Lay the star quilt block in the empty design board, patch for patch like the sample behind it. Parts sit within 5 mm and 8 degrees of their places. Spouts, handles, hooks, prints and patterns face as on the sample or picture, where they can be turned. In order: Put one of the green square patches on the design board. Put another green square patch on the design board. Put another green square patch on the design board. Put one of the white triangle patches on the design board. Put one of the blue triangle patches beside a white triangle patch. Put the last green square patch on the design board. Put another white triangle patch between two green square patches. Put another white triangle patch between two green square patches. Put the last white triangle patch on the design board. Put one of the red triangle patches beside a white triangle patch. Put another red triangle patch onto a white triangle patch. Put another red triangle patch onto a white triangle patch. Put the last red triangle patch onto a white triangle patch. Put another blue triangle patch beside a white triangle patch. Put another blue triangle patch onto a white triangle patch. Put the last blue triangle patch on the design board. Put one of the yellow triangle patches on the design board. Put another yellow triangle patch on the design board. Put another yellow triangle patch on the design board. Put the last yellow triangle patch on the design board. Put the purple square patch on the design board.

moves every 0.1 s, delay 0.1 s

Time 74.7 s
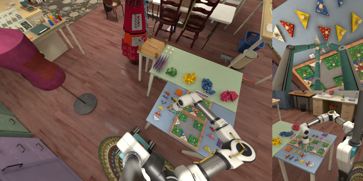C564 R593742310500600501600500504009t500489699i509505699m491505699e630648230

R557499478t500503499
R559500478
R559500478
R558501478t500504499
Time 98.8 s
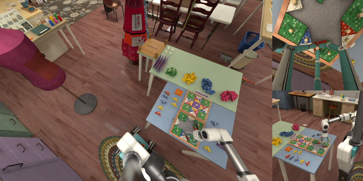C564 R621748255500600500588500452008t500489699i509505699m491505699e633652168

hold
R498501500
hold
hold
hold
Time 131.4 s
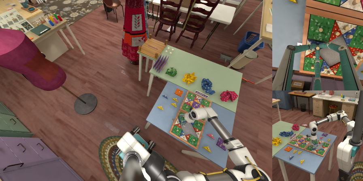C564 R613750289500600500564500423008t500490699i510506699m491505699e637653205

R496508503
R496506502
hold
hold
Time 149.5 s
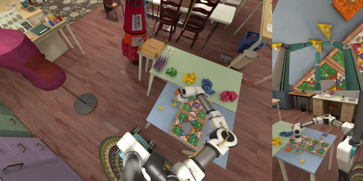C564 R606750333500600500593500463037t500475699i521512700m478513700e623657246

R498511499t500502499i497499499m503499499
R498507499t500506498i492496497m508496497
Rt500500501i500499500m500499500
Rt500504500i495497499m504497499
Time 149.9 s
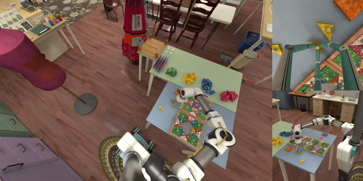C564 R606755333500600500593500463013t500486698i511507698m489507698e623659246

R499501500t500504499i495497499m505497499
Rt500505498i494497498m506497498
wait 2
R498493499m505497498
R499485499
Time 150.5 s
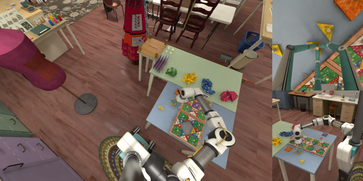C564 R606755333500600500593500463009t500488699i508505698m491505698e623659246

R500474496
R503469491500499500500
R509471479500498500500
R516478468500497500500
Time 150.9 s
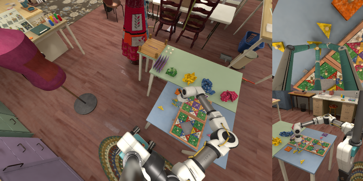C564 R607748332500600500593500463009t500488699i508505698m491505698e624656244

R523488456500496500500
R528495450500496500500
R530499446500496500500
R530500444499495500500
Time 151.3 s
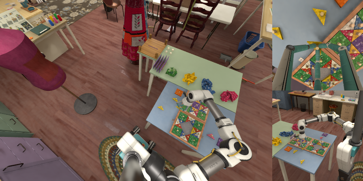C564 R614742319500600501594500467009t500488699i508505698m491505698e631652230

R530500444499495500500e513502450
R530501445499495500500e510502451
R528504448499496500500e507503454
R525508453499496500500e504505461
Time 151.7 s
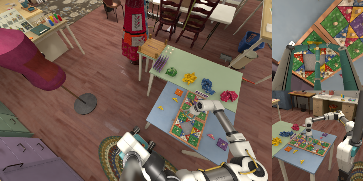C564 R625741300500600501596500473009t500488699i508505698m491505698e636651210

R518513464499497500500
R512517476
R506517487
R502514495
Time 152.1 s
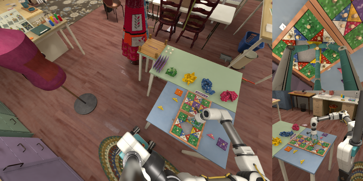C564 R633746287500600500597500476009t500488699i508505698m491505698e637653198

R499508499
R498504500
hold
hold
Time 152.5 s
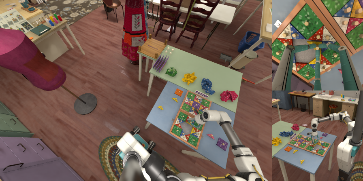C564 R634749285500600500597500476009t500488699i508505698m491505698e637654197

hold
R498505500
R498509500
R498510501
R499508502t500503499i495496498m506496498
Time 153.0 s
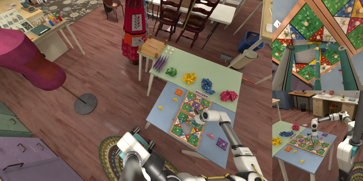C564 R634750286500600500597500476009t500488699i508505698m491505698e637655197

R499505501
hold
hold
hold
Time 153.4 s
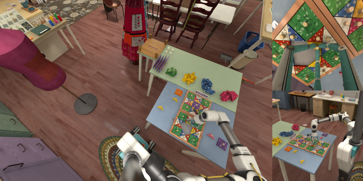C564 R634753286500600500597500476009t500488699i509504698m491505698e637656198

R498501500t500502499i497499499m502498499
Rt500501500i499500500m500501500
R498500500t500499500i501501500m499501500
R498497500t500498500i502501500m499501500
R498491500t500497500i502501500m498501500
R498484502t500497500i503501500m498501500
R495480510500499500500t500492500i509505500m492505500
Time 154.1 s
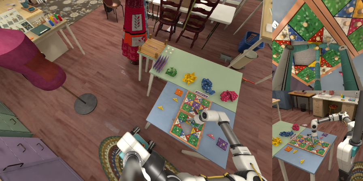C564 R634752286500600500597500476013t500485699i510506699m489506698e637656198

R491480521500498500500t500491501i510506501m490506501
R485485535500497500500i508505501
R481491547500497500500
R478496556500497499500t500499500e490501563
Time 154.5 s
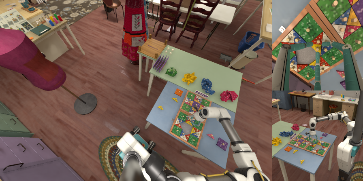C564 R632745292500600500598500478035t500476700i520511699m479512699e637653204

R477499560500497499500
R476500561500496499500
R476500561501496500500
R476500560501496500500
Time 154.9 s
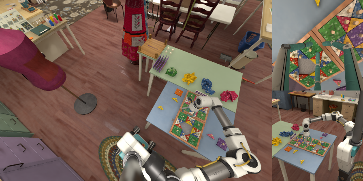C564 R625744312500600499598500482037t500475700i522512699m479512699e633653224

R477501559501496500500
R477503559501496499500
R478506557501497499500
R480510548501497500500
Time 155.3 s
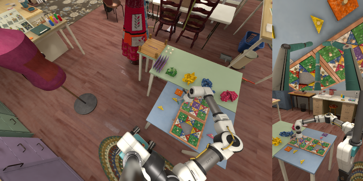C564 R618744330500600499599500486037t500475700i522512699m479512699e624655244

R484512536
R490512521
R494510510501499499500
R498506503
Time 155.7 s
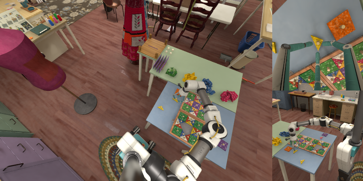C564 R612748347499600500599501489037t500475700i522512699m479512699e615659257

hold
hold
hold
R498507498t500503500i498499500m502499500
R499513498t500509500i493496500m507496500
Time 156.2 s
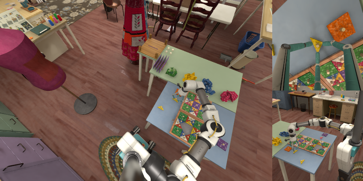C564 R612750348500600500600500490037t500475700i522512699m479512699e614660258

R499515498t500513500i490494500m510494500
R499512499t500507500i490495500m510494500
R498507499t500505498i494497498m506497498
R498504499t500503500i499499500m501499500
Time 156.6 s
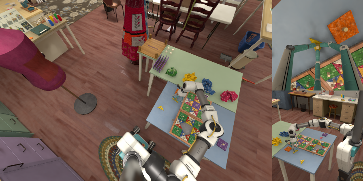C564 R612754348500600500600500490014t500487700i512507700m488507700e614662258

Rt500503499i498499499m502499499
Rt500505499i493496498m507496498
hold
hold
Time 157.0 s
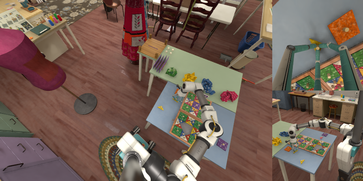C564 R612755348500600500600500490009t500489699i510506699m491506699e614663258

Rm505497498
R498499499
R498493499
R498485498500501500500
R498474496500503500500
R499468491500508500500
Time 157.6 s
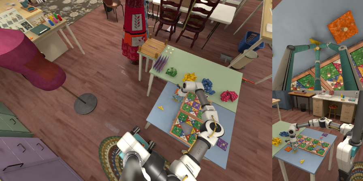C564 R612752348500600500599500490009t500489699i509505699m491505699e614661257

R500471482500517500500
R501478471500527500500
R502488461500537500500
R503495455500544500500e521494468
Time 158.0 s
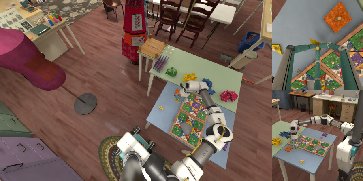C564 R613743343500600501596500473009t500489699i509505699m491505699e619656252

R503499451499548501500e520495466
R503500450499549501500
R502500450499549501500
R502501450499549500500
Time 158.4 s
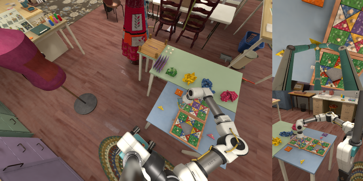C564 R614742327500600501568500427009t500489699i509505699m491505699e627652238

R502500451500549500500
R503500451500549500500i495496498
R503501451500549500500
R503501450499549501500
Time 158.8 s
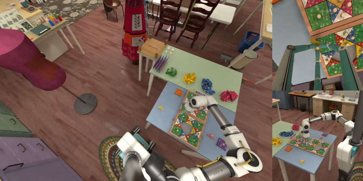C564 R616742308500600501509501400009t500489699i509505699m491505699e633650222

R503501451499549501500e507499462
R503500451499549500500
R502500451499549500500
R502500450499549500500
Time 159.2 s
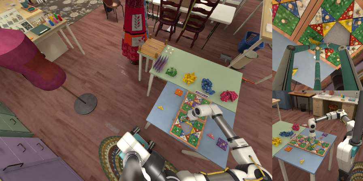C564 R617742291500600501452501412009t500489699i509505699m491505699e636649206

R503500450500549500500
R503501451500549500500
R502504454500546500500
R501508459499542501500e496506467
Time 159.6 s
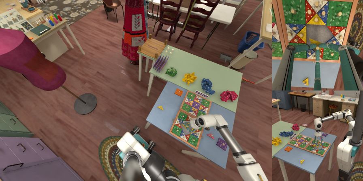C564 R619742276501600501415501448009t500489699i509505699m491505699e637649189

R501514468499532501500e497505477
R500518479499522500500e499506487
R499517489499511500500
R499513496
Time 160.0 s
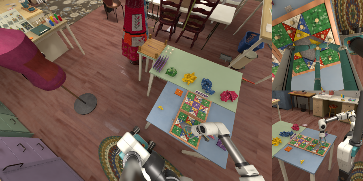C564 R619746263500600500401500489009t500489699i509505699m491505699e635650177

R499508499
hold
hold
hold
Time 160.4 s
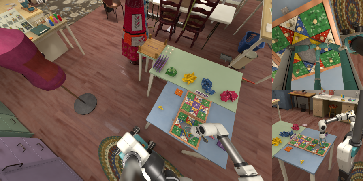C564 R620749263500600500400500491009t500489699i509505699m491505699e635651177

Rt500505498m505497499
R498501500
R498504500
R497508500500501500500
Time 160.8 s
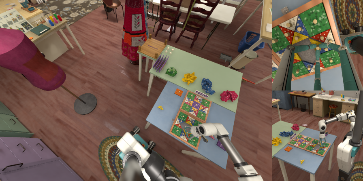C564 R620749263500600500400500491008t500490699i509505699m491505699e635651177

R497510499
R497509498
hold
hold
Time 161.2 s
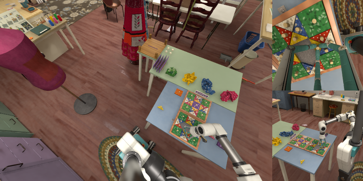C564 R619751262500600500400500492008t500490699i509505699m491505699e635652178

hold
R498501500t500503499i496497499m504498498
Rt500501500i499499500m501499500
R498500500t500499500i501500500m499500500
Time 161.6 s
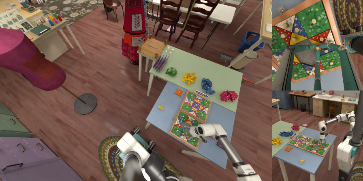C564 R619752262500600500400500492009t500489699i510505699m491505699e635652177

R498497500t500499500i501501500m499501500
R498491500t500498500i502501500m498501500
R496485502500499499500t500498500i502501500m498501500
R491480509501496499500t500494500i505503500m494503500
R483480518500493500500t500489500i509506500m490506500
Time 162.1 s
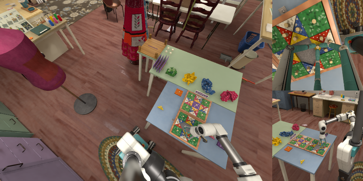C564 R619750262500600500400500492013t500487699i512506699m489506699e635652177

R474485530500488500500i508505500m491505500
R465492541500484500500t500494500e505494556
R459497548500481500500i502501500
R456499552500480500500
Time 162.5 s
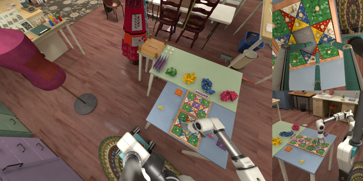C564 R612744272500600500402500479036t500475699i521512699m479512699e636649188

R456500552500480500500
R456500552500480500500
R456500552501480500500e487503568
R455500552501479500500
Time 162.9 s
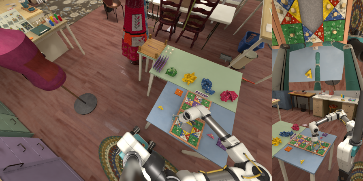C564 R599745287500600500409500459037t500475699i522512699m478512699e636649212

R456500552501479500500
R456501552500479500500
R457504551500480500500
R458506549501481500500
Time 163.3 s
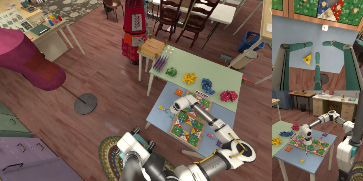C564 R583744307500600499424500435037t500475699i522512699m478512699e629649234

R464510541501484500500
R472513532501487500500
R483512519501492500500
R491510509
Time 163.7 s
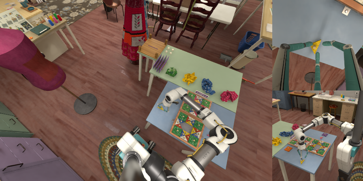C564 R571747322500600499439500421037t500475699i522512699m478512699e620652251

R496506502
hold
hold
R499501500
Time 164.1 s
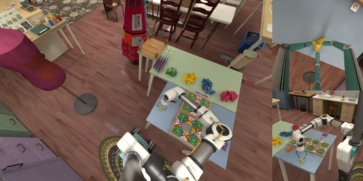C564 R568749324500600500441500419037t500475699i522512699m478512699e618654253

hold
R499502500t500502500i498499500m502499500
R499507500t500507500i493496500m507496500
R499513500t500511500i490494500m510494500
R499515500t500511500i490494500m510494500
R499512499t500501500i497498499m503498499
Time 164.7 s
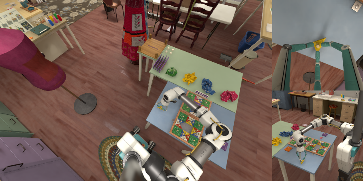C564 R569751325500600500441500419023t500482699i515509699m485509699e618655253

R498508499t500505499i493496498m507496498e498505502
Rt500503500i498499500m502499500
R498502500t500503499i496498499m504498499
Rt500502499i494497498m506497498
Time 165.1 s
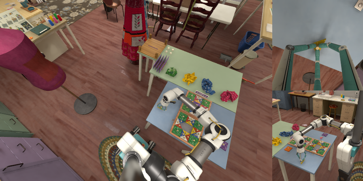C564 R569755324500600500441500419010t500488699i510505698m490505699e618656254

Rt500504499i493496498m507496498
hold
Rm506497498
R499500500i493497498
R499494500
R499486499500499500500
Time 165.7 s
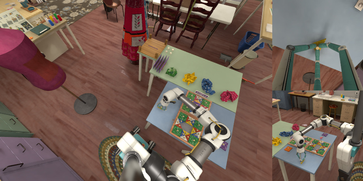C564 R569755325500600500441500419008t500489699i509505699m491505699e618656254

R501475497500497500500
R505469493500493500500
R514471485500485500500
R523479475499477500500
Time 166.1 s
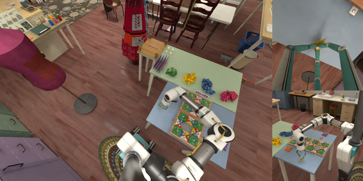C564 R571746323500600501446501416008t500489699i509505699m491505699e619653252

R533488466499468500500
R539495461500462500500
R543499458500459500500
R543500457500458500500
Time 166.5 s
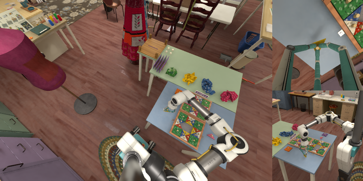C564 R582742312500600501481500402008t500489699i509505699m491505699e627649239

R543500457499457499500e519501448
R543500457499457499500e515501450
R543500457499457499500e513501447
R543501457499458499500e510503449
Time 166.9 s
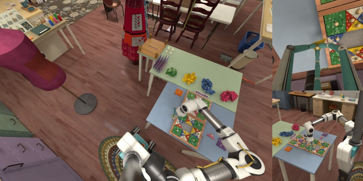C564 R598742298500600500532500405008t500489699i509505699m491505699e634649220

R540505460499460500500
R536509464499464500500
R527514472499472500500
R518517481500481499500
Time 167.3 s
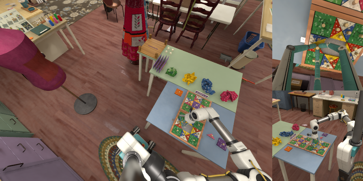C564 R612743284500600500571500429008t500489699i509505699m491505699e637650202

R508516490500489499500
R503513496
R499508499
hold
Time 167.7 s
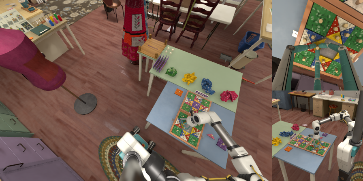C564 R616749281500600500580500439008t500489699i509505699m491505699e637652196

hold
hold
R498505500
R498509501
R497511501500499500500i492498497m507498498
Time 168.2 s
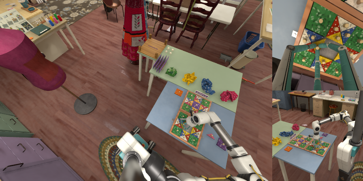C564 R615749281500600500580500439008t500489699i509505699m491505699e637653197

R496509502
hold
hold
hold
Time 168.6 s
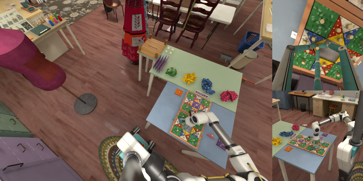C564 R615752281500600500580500440008t500489699i509505699m491505699e637654198

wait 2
R498501500t500501500i497498499m503499499
R498502500t500499500i500499500m500499500
R498500500i501500500m499500500
R498498500t500498500i501501500m499501500
R498491499t500498500i502501500m498501500
R501485498t500497500i502502500m498502500
R509480494t500492500i507505500m492505500
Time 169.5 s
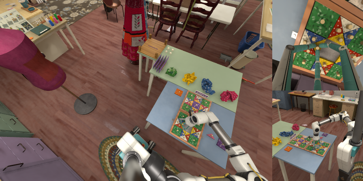C564 R615752281500600500580500440012t500487699i511506699m489506699e637654198

R519480489t500489500i510506500m490506500e500493486
R533485482500501500500e499495479
R545492476e498500473
R554496472e497502470
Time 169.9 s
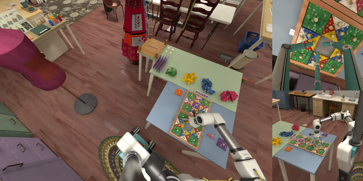C564 R619745279500600500580500440033t500477699i519512699m480511699e637651191

R557500469
R558500469
R558501469
R558500469
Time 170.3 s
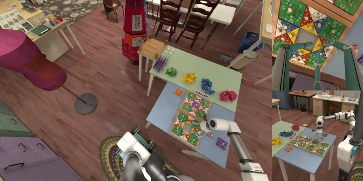C564 R641746269500600500580500440037t500475699i521513699m478513699e636653180

R558500469
R558499469
R558500469
R558500469500501499500
